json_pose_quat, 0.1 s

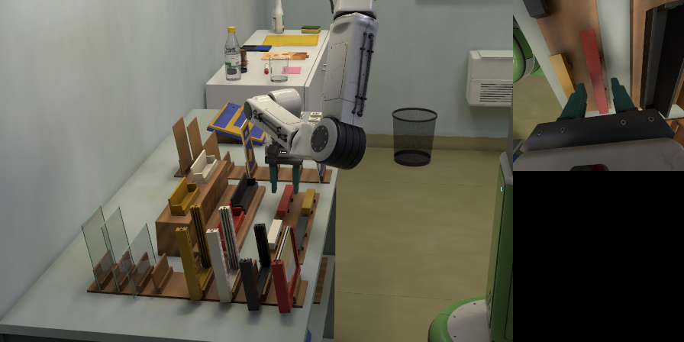R 511 -100 56, 0 0 -100, 100 5 0, 46. Base. Camera 187 1586 778, 21 -91 -37, -98 -22 -3
{"arm": {"position": [0.511, -0.100, 0.056], "rotation": [0.001, 0.690, 0.724, -0.002], "gripper": 0.046}, "base": [0.000, 0.000, 0.000]}

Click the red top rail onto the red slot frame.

{"arm": {"position": [0.510, -0.099, 0.051]}}
